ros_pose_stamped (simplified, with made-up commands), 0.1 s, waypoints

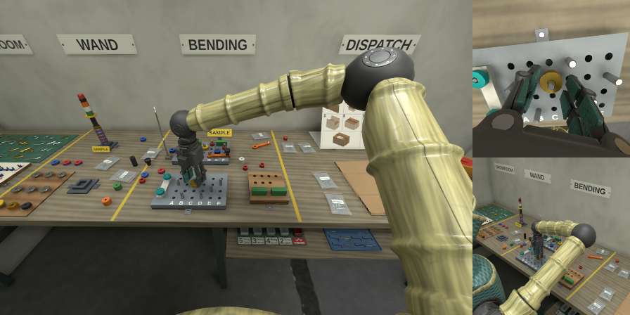R 621 234 840, 1 1 -100, -28 -96 -1, 45. Base. Head 7 37. Camera 137 11 1322, 79 10 -60, 12 -99 0
pose: {position: {x: 0.6215, y: 0.2339, z: 0.8402}, orientation: {x: -0.990, y: 0.140, z: -0.003, w: 0.003}}
gripper: {position: 0.0451}
base: {forward: 0.0000, left: 0.0000, turn_left: 0.000}
head: {pan: 0.121, tilt: 0.644}

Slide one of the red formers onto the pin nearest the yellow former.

pose: {position: {x: 0.6511, y: 0.1964, z: 0.8755}, orientation: {x: -0.996, y: 0.091, z: -0.003, w: 0.003}}
gripper: {position: 0.0371}
